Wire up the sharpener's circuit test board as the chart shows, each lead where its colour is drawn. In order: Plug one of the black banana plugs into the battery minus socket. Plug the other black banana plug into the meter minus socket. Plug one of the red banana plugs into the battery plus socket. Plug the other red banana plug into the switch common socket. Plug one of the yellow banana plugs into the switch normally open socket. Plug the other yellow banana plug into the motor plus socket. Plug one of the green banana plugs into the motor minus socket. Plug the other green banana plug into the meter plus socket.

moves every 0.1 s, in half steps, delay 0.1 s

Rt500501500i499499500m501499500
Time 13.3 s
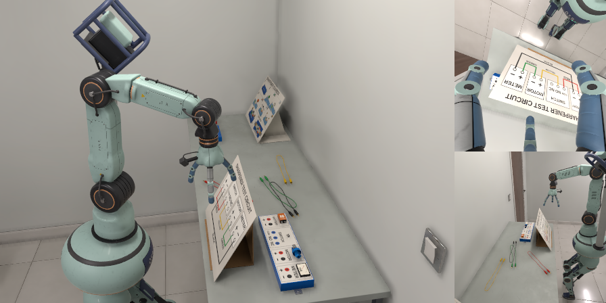C528 R479680530500600500499500600142t500418647i571541647m429541647e397602554

Rt500502500i495497501m505497501
Rt500507502i482489506m518489506
Rt500507502i482490505m518490505
Rt500507502i481489504m519490504
Rt500506501i481489502m519489502
Rt500505500i481489500m519489500
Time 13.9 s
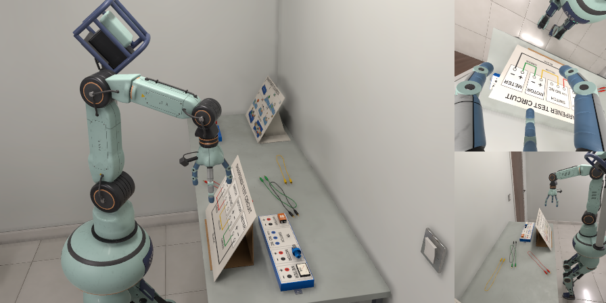C528 R479679530500600500499500600114t500426649i552530652m448530652e397602554

Rt500505500i481490499m518489499
Rt500506500i482490498m518489498
Rt500508500i482490496m518490496
Rt500510499i485491495m515492495
Rt500511499m510494496
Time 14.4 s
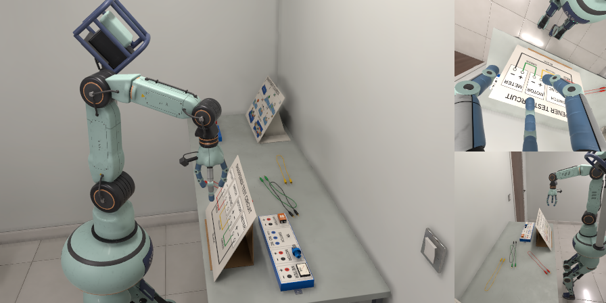C528 R479679530500600500499500600060t500437649i522513650m478513650e397602554

Rt500511498
hold
B501501500
B502505502
B505511504
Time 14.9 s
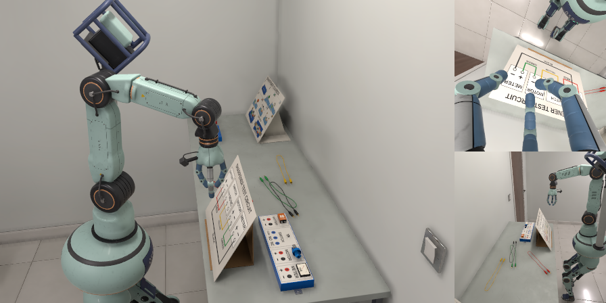C528 R480679530500600500499500600041t500450647i516509647m485509647e397602555

B507517505
B509522506
B511525508
B513529509
B514532510
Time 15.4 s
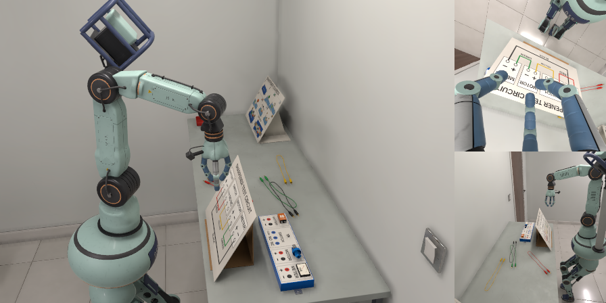C528 R485679543500600500496500600041t500450647i516509647m485509647e402602568

B515534511
B516535512
B516536512
B516536511
B515535510
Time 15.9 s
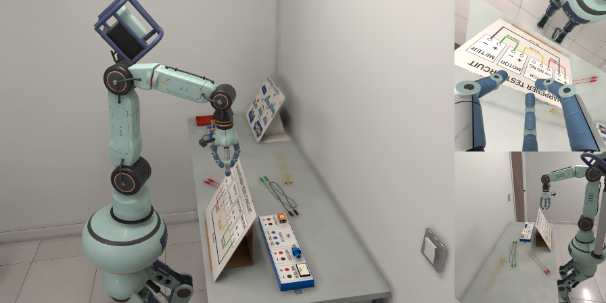C528 R493680566500600500492500600041t500450647i516509647m485509647e410602587

B515534510
B513531510
B511526509
B510522507
B509518506
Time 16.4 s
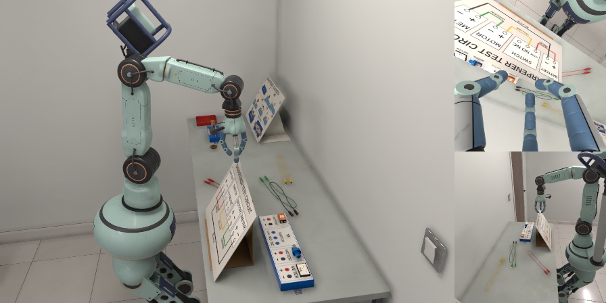C528 R500679587500600500488500599041t500450647i516509647m485509647e415602604

B506514504
B504509503
hold
hold
hold
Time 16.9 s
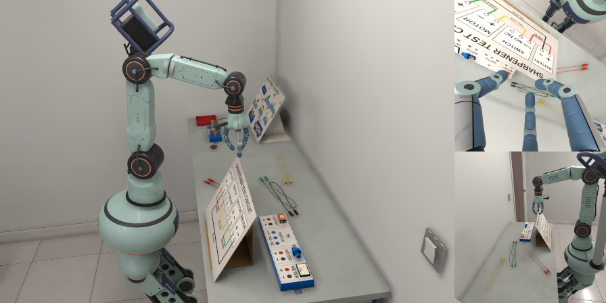C528 R501679594500600500487500599041t500450647i516509647m485509647e416602608

hold
hold
hold
hold
R521506506500496500500
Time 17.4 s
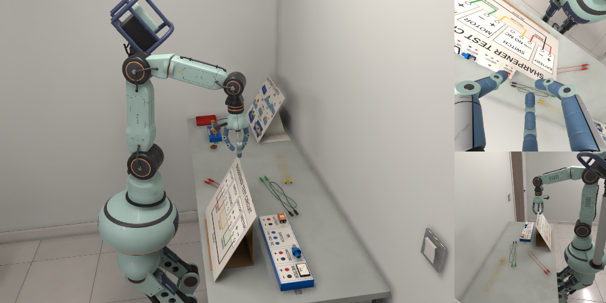C528 R501679593500600500487500599041t500450647i516509647m485509647e416602608

R546516512500490500500
R564536517500488500500
R570552518500490500500
R572562519500490500500
R570566518501490498500
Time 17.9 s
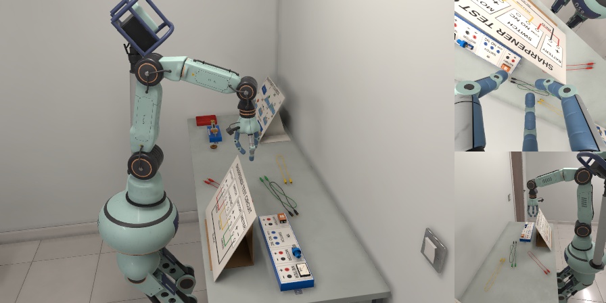C528 R516688597499600500479500598041t500450647i515509647m485509647e434605606

R568570518501492498500
R564572517501492498500
R562576516501492498500
R562578516501492498500
R560580516501492498500
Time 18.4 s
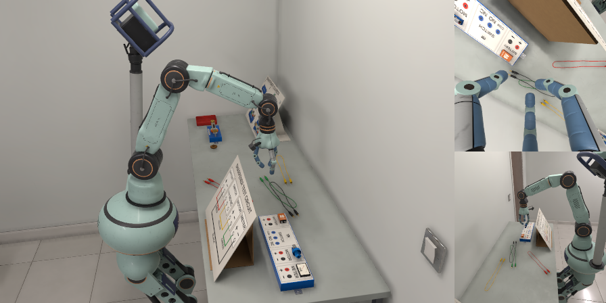C528 R533708602499600500471500596041t500450647i515509647m485509647e455614606

R556582515501492498500
R550584513501494498500
R546586512501494498500
R541588511501494498500
R533586509501494498500
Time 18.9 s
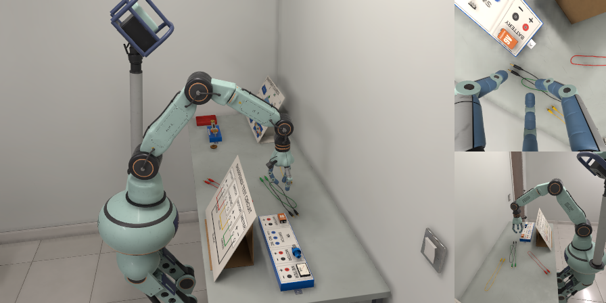C528 R548731606499600500464500593041t500450647i515509647m485509647e473627607

R521576506501496498500
R512564503501496498500
R504556501
R502544501
R500524500
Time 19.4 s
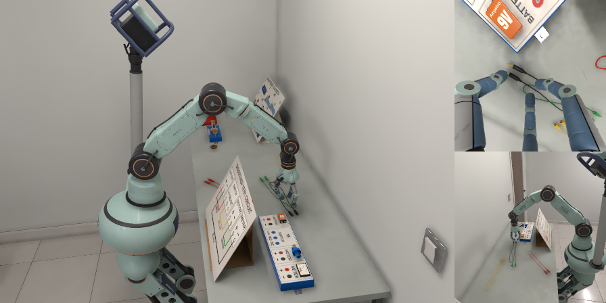C528 R552750607500600500461499592041t500450647i515509647m485509647e482636607

hold
hold
R500500500
R500502500
hold
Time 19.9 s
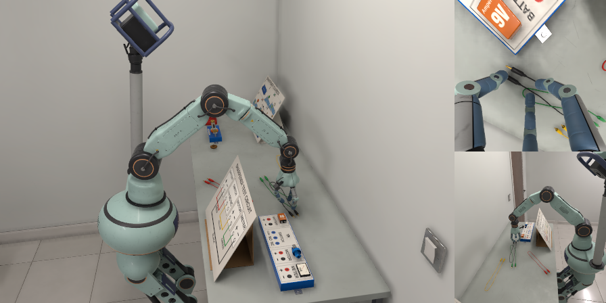C528 R552751607500600500461500592041t500450647i515509647m485509647e482636607

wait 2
R500502500
R500506500
R501510498
R502512499
R502512499
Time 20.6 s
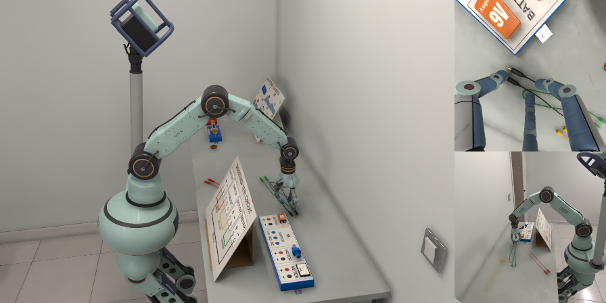C528 R552753607500600500461500592041t500450647i515509647m485509647e483637607

R501510498
R501510498
R501512498
R502512499499500502500
R502510499
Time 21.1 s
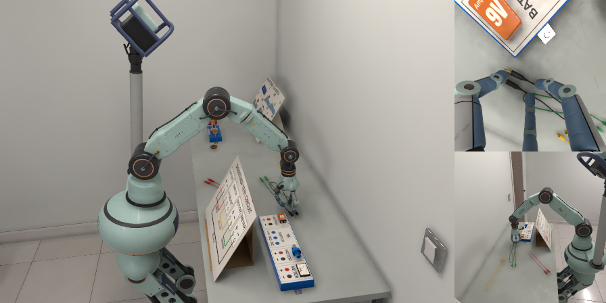C528 R552756606500600500461500592041t500450647i515509647m485509647e484639606

R502510501
R500510500
R500510500
R500510500
R500508500
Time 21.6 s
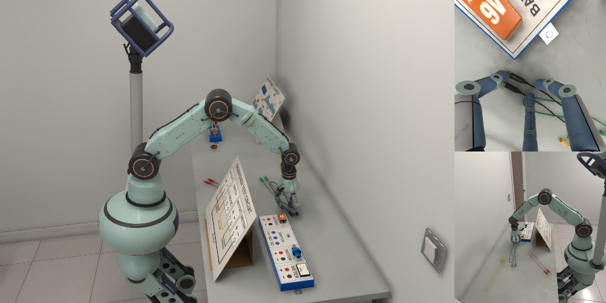C528 R552759606499600500461499592041t500450647i515509647m485509647e486641606

R500506500
R500506500
R500506500
R500504500
R500504500
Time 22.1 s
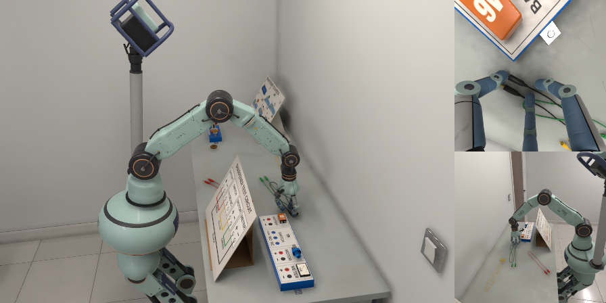C528 R552761606499600500461499592041t500450647i515509647m485509647e486641606

R500506500t500499500
R500506500
R500506500t500499499
R500508500
R500498500
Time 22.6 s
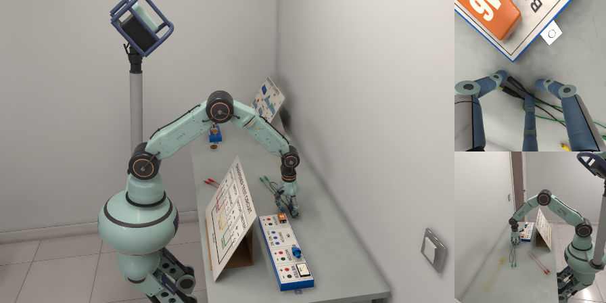C528 R552762606499600500461500592042t500449646i515509647m485509647e487642607

hold
R500500500t500501501
hold
hold
Rt500501501
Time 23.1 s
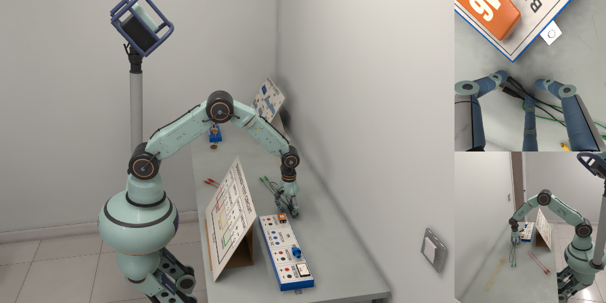C528 R552762606499600500461500592041t500449647i515509647m485508647e486642607

hold
Ri492495500m508496500
Rt500500499
hold
Rt500500498i496498499m504498499
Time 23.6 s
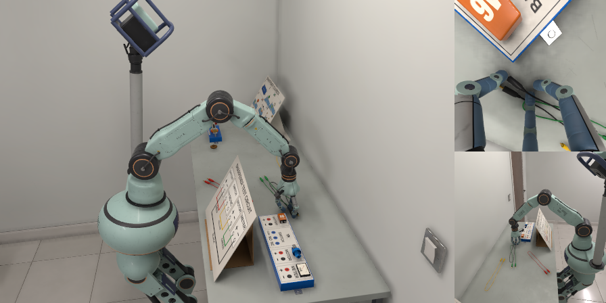C528 R552761606499600500461500592032t500449647i510505647m490506647e486642607

hold
hold
Rt500501501
Rt500500501
Rt500500501
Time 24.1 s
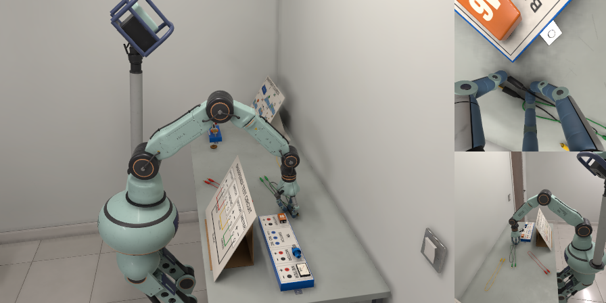C528 R552762606499600500461500592029t500450646i508504647m492505647e486642607

Rt500500501
Rt500501502
hold
hold
R498490501489500495500t500501500
R497480503478500490500t500500498
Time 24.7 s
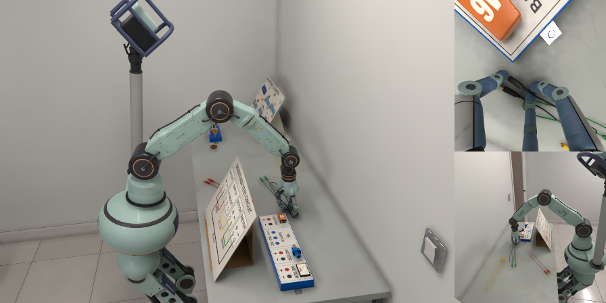C528 R552761606499600500461500592029t500450648i508504647m492505647e486642607

R496476507470500488500
R496476507466500487500t500499499
R498478508466500487500
R497478510467500485500
R496480509468502487500
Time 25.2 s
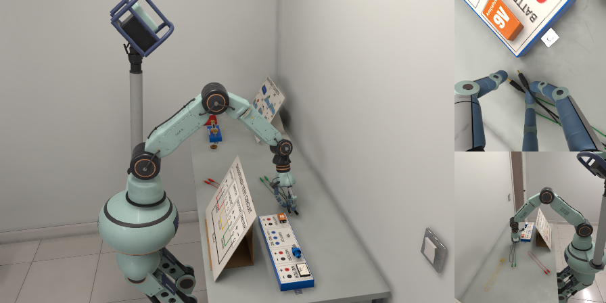C528 R552755607510596474462528588029t500450646i508504647m492505647e481636615

R497482510470502488500
R497484510472500488500
R498488508476500489500
R497490505479500492500
R497492505483500493500
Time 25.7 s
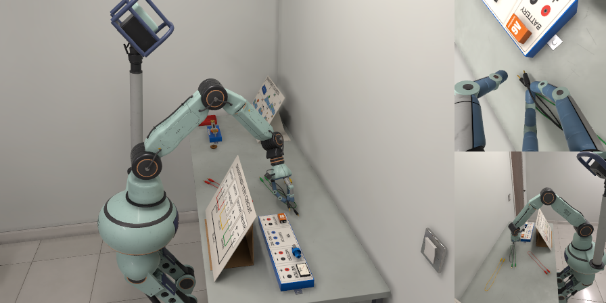C528 R551750609521583449468556577029t500450646i508504647m493505647e479635624

R499494504489500495500
R499498502493500496500
hold
R500500500
hold
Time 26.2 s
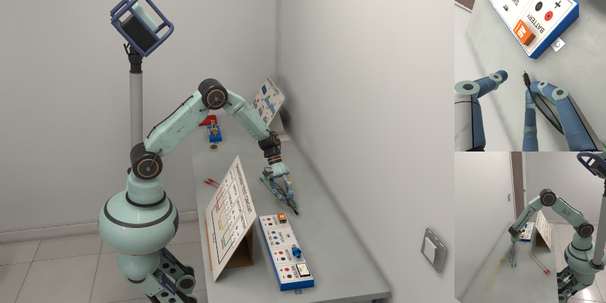C528 R551749610524578442470563572029t500450646i508504647m493505647e479636626

hold
Rt500519501
Rt500510505
Rt500510504
Rt500513502
Rt500519499
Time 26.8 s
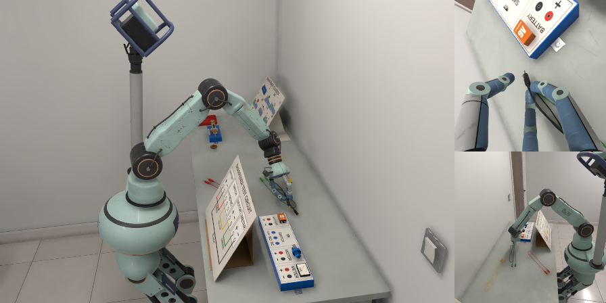C528 R551749610524578442470563572022t500461650i508504647m493505647e479636626

Rt500520498
Rt500520496
Rt500515496
hold
Rt500507497m501499500
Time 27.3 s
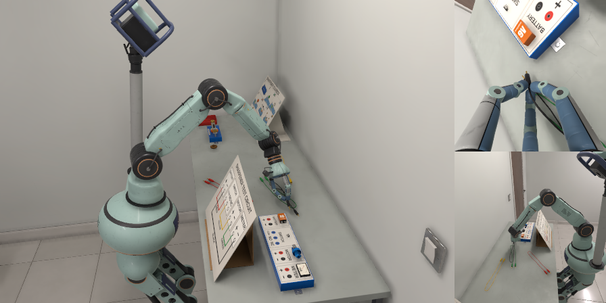C528 R551749610524578442470563572002t500490647i507505647m493505647e479636626

Rt500509496i499498500m501498500
Rt500512494m502496499
Rt500501500i499498499m502498499
Rt500503498i494495496m507495496
Rt500506497i489493493m511493493
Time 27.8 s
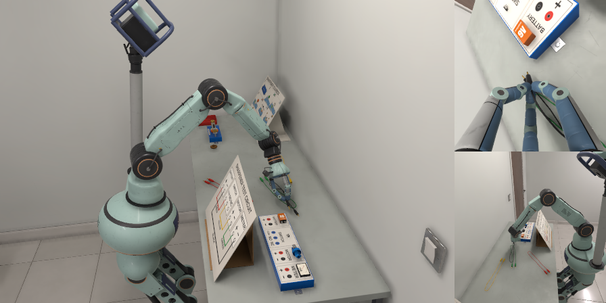C528 R551749610524578442470563572002t500494646i508506648m492506648e479636626

Rt500509495i487492492m513492492
hold
hold
hold
hold
R496474493507498506500
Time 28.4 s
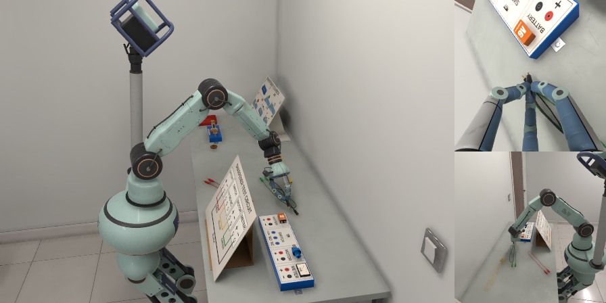C528 R551749610524578442470563572000t500493646i507504647m493505647e479636626

R491450485515496512500
R484444473521494514500
R479450463523494516500
R476458457525494517500
R476466457525494517500
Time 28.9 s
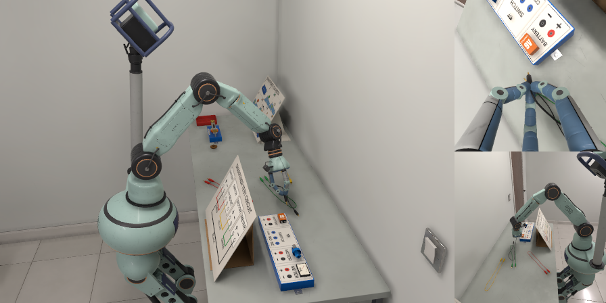C528 R547737603517588457460546579000t500493646i507504647m493505647e470624615

R476474457523492516500
R474478456523492514500
R474482456523492514500
R475484454525492515500
R475488454525492515500
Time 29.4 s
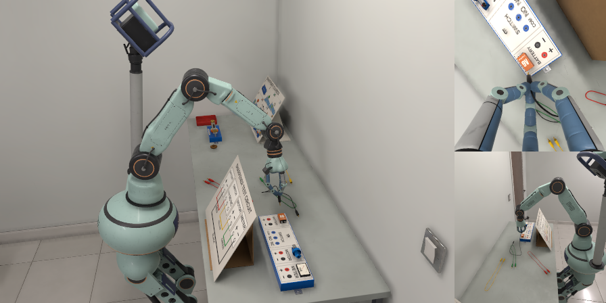C528 R541731593508597476450525583000t500493646i507504647m493504647e465620607

R473492452527492515500
R473496452527490515500
R475502452529490514500
R479514461529490514500
R485526469526492511500
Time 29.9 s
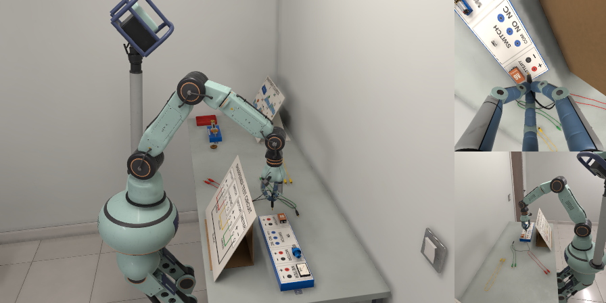C528 R533730580494600504442493581000t500493646i507504647m493504647e466621595

R492534483515496506500
R495536495505498503500
R498524499
hold
hold
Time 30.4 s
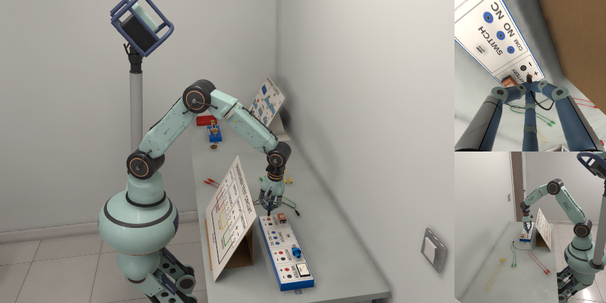C528 R531737577489598513440482578000t500493646i507504647m493504647e470625591

hold
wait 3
R501502498
R503506497
R503508495
R504508493
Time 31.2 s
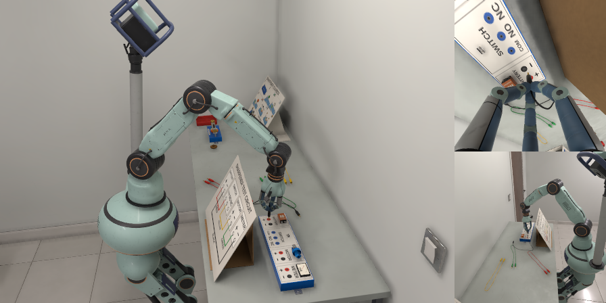C528 R531738576489598513440483578000t500493646i507504647m493504647e471626591

R504508493
R506508493
R505508495
R502508499
R501508502
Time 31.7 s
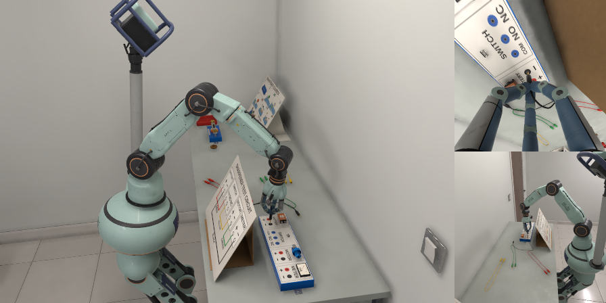C528 R532740575489598513440483578000t500493646i507504647m493504647e472628590

R501508504
R501508504
R501508504
R501506504
R501506504
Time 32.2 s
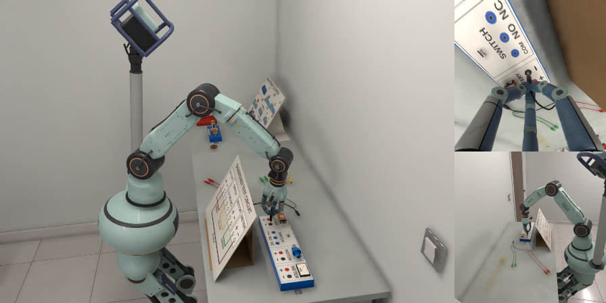C528 R533742576489598513440483578000t500493646i507504647m493504647e473628590

R499508504
R499508504
R501506504
R501506504
R500500500
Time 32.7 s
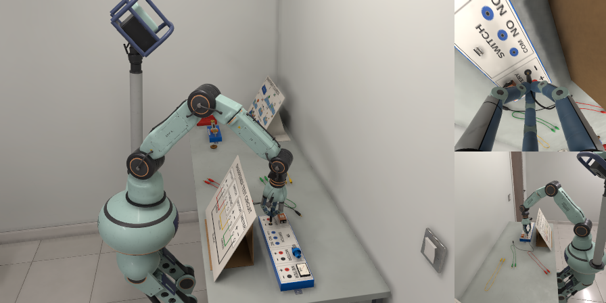C528 R533744577489599513440483578000t500493646i507504647m493504647e474629590

hold
hold
hold
hold
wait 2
R499502498497500497500
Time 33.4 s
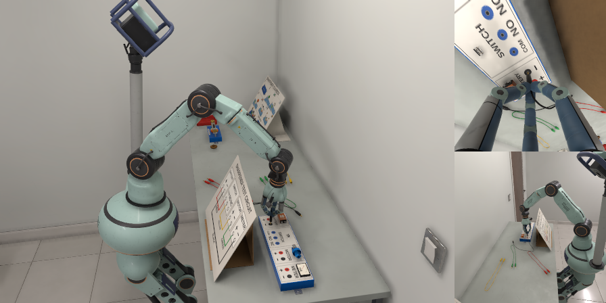C528 R533744577489599513440483578000t500493646i507504647m493504647e474629590

R495502495490500491500
R493502494487500488500
R493502494485500488500
R495504495490500491500
R499506498495500497500
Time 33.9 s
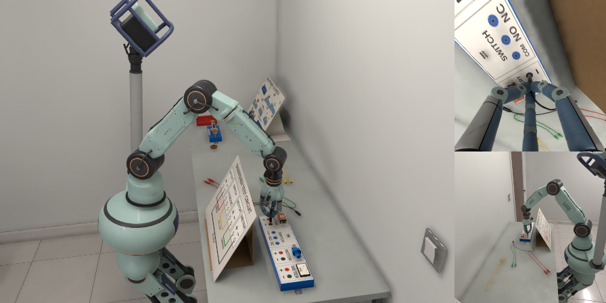C528 R532744575497600504439496579000t500493646i507504647m493504647e469625593

R499508498
R501508498
R501508498
R500506500
R500508500
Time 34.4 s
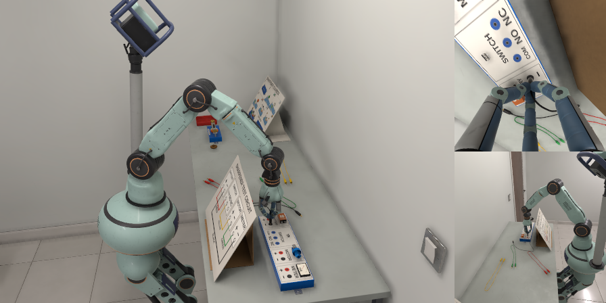C528 R532745575498600502438497579000t500493646i507504647m493504647e470625593

R500508500
R500510500
R500510500
R500512500
R501512498
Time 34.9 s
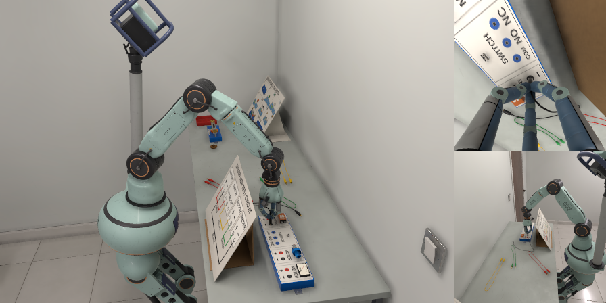C528 R531746575498600502438497579000t500493646i507504647m493504647e470625593

R501514498
R500516500
R500516500
R502512501
R500512500
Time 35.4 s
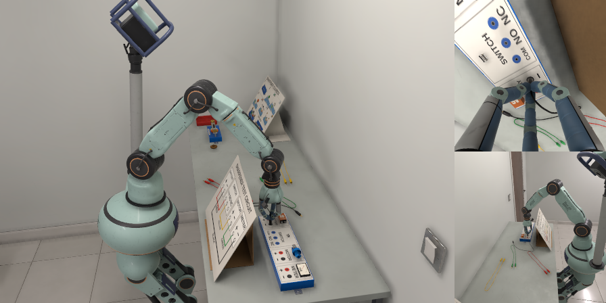C528 R531747575498600502438497579000t500493646i507504647m493504647e471626593

R501514498
R501516498
R501518498
R500520500
R502502499500500500500
R501500498
hold
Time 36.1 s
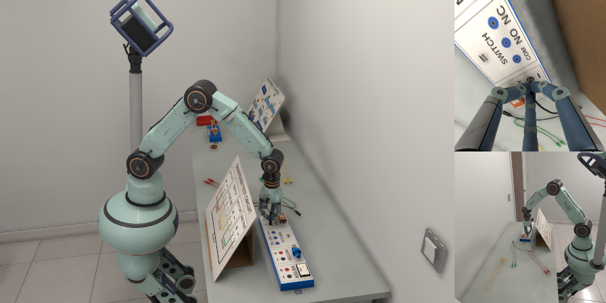C528 R532747575498600502438497579000t500494646i508504647m493505647e471626593

R500504500
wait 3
R500506500
R500508500
hold
hold
R501504498
R501500498
R500496500
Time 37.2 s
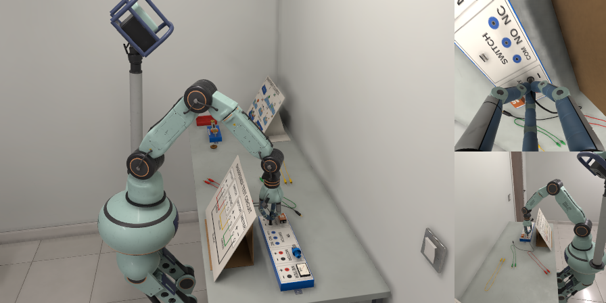C528 R532747575498600502438497579000t500494646i508504647m493505647e471626593

R500494500
hold
R501496498
hold
hold
